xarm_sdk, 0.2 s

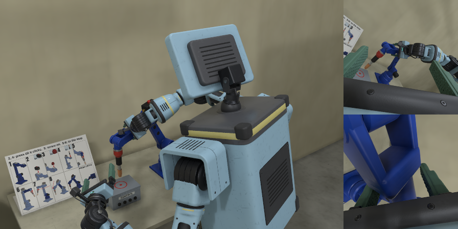R 663 -129 350, 73 -35 -59, 65 10 75, 66. L 406 303 417, 66 -72 19, -68 -47 56, 110. Base. Camera -488 1025 1133, 56 -73 -39, -80 -60 -1
right.set_servo_cartesian([663.2, -129.1, 349.8, 128.0, 17.8, 77.5])
right.set_gripper_position(507)
left.set_servo_cartesian([406.2, 302.6, 416.9, 71.2, -53.4, 57.8])
left.set_gripper_position(850)
base.move(0.0, 0.0, 0.0)

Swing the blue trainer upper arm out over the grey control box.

right.set_servo_cartesian([663.0, -131.0, 349.2, 128.2, 17.7, 77.4])
right.set_gripper_position(584)
left.set_servo_cartesian([406.4, 301.2, 417.3, 71.5, -53.5, 57.5])
base.move(0.0, -0.1, 0.0)
